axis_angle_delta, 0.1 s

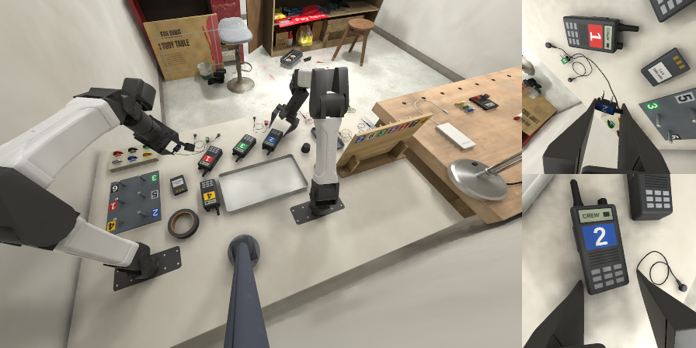R 448 -291 835, 1 46 -89, 67 65 35, 75. L 380 130 949, 39 -3 -92, -60 75 -27, 36. Camera -95 -22 1430, 49 -17 -85, -33 -94 0

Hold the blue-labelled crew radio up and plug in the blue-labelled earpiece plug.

right position: 0.0 0.0 -0.1
left position: 0.0 0.0 0.0; rotation: -0.44 -0.18 0.88 0.1; gripper: 2.6
